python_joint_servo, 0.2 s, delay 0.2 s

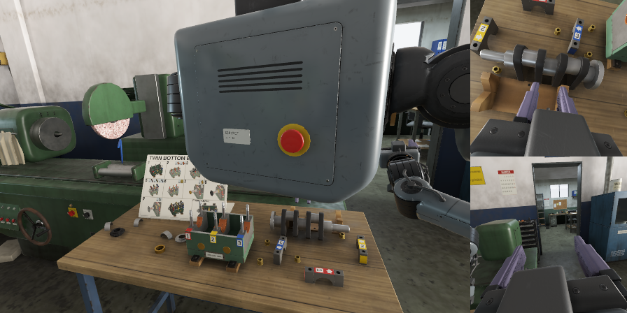R joints 1 43 -44 129 44 -18 11, 513 -190 1154, 98 15 13, 13 -99 11, 87. L joints 81 -4 -133 36 -81 59 -42, 470 90 916, -59 -17 -79, -26 97 -1, 34. Torso joints 511. Base. Camera -423 -168 1370, 81 51 -28, 52 -85 -5
right.servo_j([0.013, 0.755, -0.760, 2.252, 0.767, -0.318, 0.190])
right.gripper.move(0.087)
left.servo_j([1.409, -0.069, -2.319, 0.630, -1.413, 1.032, -0.731])
left.gripper.move(0.034)
torso.move(0.511)
base.move(0.000, 0.000, 0.000)

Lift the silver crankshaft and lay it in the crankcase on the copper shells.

right.servo_j([-0.058, 0.588, -0.872, 2.314, 0.830, -0.519, -0.053])
right.gripper.move(0.080)
left.servo_j([1.400, -0.046, -2.281, 0.668, -1.388, 0.984, -0.696])
left.gripper.move(0.080)
